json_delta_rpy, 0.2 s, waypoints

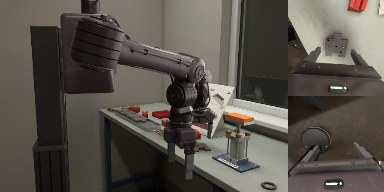R 283 -370 138, -1 0 -100, 7 -100 0, 110. L 540 85 58, -1 1 -100, 100 -1 -1, 98. Base. Camera 31 -1068 471, 20 96 -17, 98 -21 0

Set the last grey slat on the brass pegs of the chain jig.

{"right": {"position": {"x": -0.1, "y": 0.7, "z": 0.3}}, "left": {"position": {"x": -0.1, "y": 1.0, "z": 0.4}, "rotation": {"roll": -0.2, "pitch": -0.2, "yaw": 0.0}}, "base": {"forward": 0.3, "left": -0.7, "turn_left": 0.0}}
